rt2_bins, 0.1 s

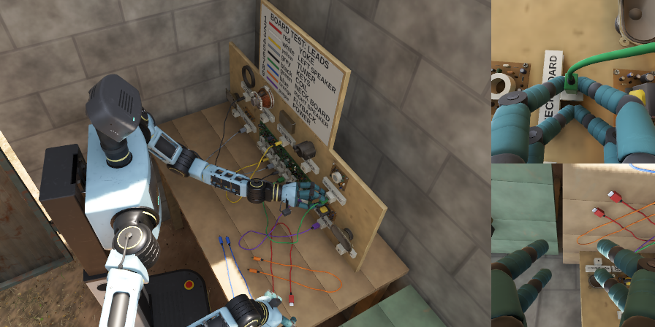R 408 -385 206, 54 20 -82, -34 94 0, 50, tips 19 -33 131, 19 33 131, -19 33 131, -19 -33 131. L 648 -44 233, 93 -35 3, 2 -3 -100, 6, tips 19 9 129, 19 -13 131, -19 -3 130, -19 6 130. Base. Camera 218 -777 1318, 15 65 -75, 97 -22 0

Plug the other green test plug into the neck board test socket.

0 128 128 128 128 128 128 140 128 128 128 128 128 128 128 128 128 128 128 128 128 128 128 128 128 127 255 128 128 128 128 128 128 128 128 128 128 128 128 128 128 128
